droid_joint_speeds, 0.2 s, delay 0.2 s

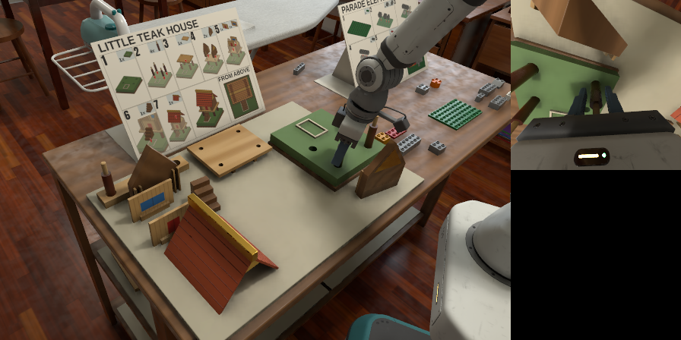R joints 22 16 136 10 19 -29, 425 -133 79, 17 0 -99, 4 100 0, 34. Torso joints 464. Base. Camera 346 620 651, 27 -71 -66, -92 -40 5

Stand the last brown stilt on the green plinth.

[0.00, -0.35, -0.12, -0.15, 0.47, 0.17, 0.69, 0.000, 0.000, 0.000, 0.00]
